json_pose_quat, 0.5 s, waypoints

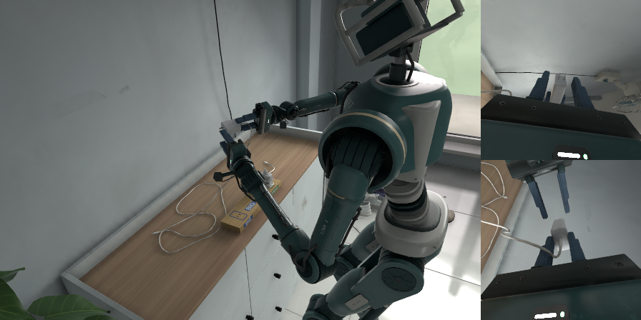R 525 -22 309, 53 85 -1, -25 16 96, 28. L 533 64 292, 81 -49 31, -26 17 95, 44. Base. Camera -104 895 809, 49 -71 -50, -84 -53 -8
{"right": {"position": [0.525, -0.022, 0.309], "rotation": [0.292, 0.091, 0.703, 0.642], "gripper": 0.028}, "left": {"position": [0.533, 0.064, 0.292], "rotation": [0.708, 0.508, 0.293, 0.394], "gripper": 0.044}, "base": [0.000, 0.000, 0.000]}

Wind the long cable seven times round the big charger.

{"right": {"position": [0.525, -0.023, 0.309], "rotation": [0.292, 0.090, 0.703, 0.643], "gripper": 0.000}, "left": {"position": [0.567, 0.041, 0.309], "rotation": [0.708, 0.508, 0.293, 0.393], "gripper": 0.027}}
